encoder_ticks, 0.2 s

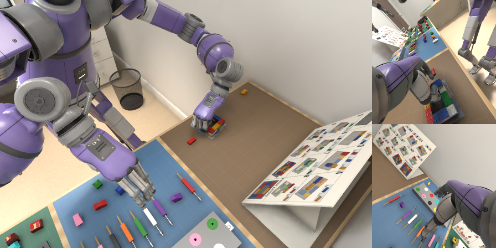R joints 69 62 -34 143 -129 97 -119, 419 -206 225, 0 0 -100, 100 0 0, 96, tips 15 -12 123, 21 106 124, 4 106 125, -13 107 122. L joints 62 50 -48 101 91 -75 -69, 409 157 33, 0 0 -100, 22 97 0, 9, tips 18 -30 106, 18 -64 108, 7 -43 74, -10 -40 66. Torso joints 404. Base. Camera 658 -331 655, -37 55 -75, 85 52 -4
2837,2754,1663,3679,579,3148,688,96,15,-12,123,21,106,124,4,106,125,-13,107,122,2749,2612,1500,3199,3083,1195,1261,9,18,-30,106,18,-64,108,7,-43,74,-10,-40,66,404,0,0,2048

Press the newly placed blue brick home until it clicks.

2836,2755,1663,3679,579,3147,688,96,15,-12,123,21,106,124,4,106,125,-13,107,122,2740,2604,1496,3185,3073,1204,1251,9,18,-30,106,18,-65,108,7,-43,74,-10,-41,66,404,0,0,2048
